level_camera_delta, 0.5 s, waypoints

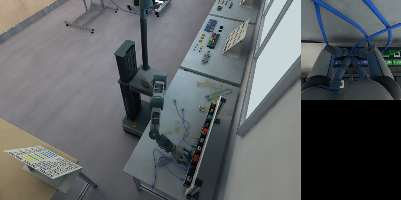R 265 1311 420, 73 61 -31, 67 -56 48, 14, tips 0 -21 156, 20 0 156, 0 11 152, -11 0 151. Base. Camera 1385, -1 81 59, 100 1 0

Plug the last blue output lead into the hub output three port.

R493498504500500500530t500492502i509500502m500522508r476500509 B500500499
